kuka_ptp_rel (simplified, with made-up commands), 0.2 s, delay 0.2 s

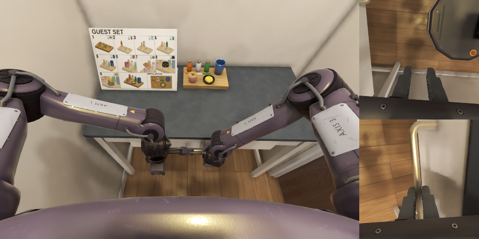R joints 79 16 -145 95 -25 -42 74, 429 -128 724, 46 -2 -89, 89 -1 46, 10. L joints 79 25 -116 111 -65 -20 83, 322 74 828, 0 0 -100, -100 2 0, 24. Torso joints 791. Base. Head 0 57. Camera 122 1 1488, 54 0 -84, 0 -100 0

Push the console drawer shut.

R: PTP_REL {A1 -0.85, A2 1.26, A3 1.57, A4 -0.25, A5 -0.08, A6 -0.27, A7 -1.96}
R: GRIP(0.4)
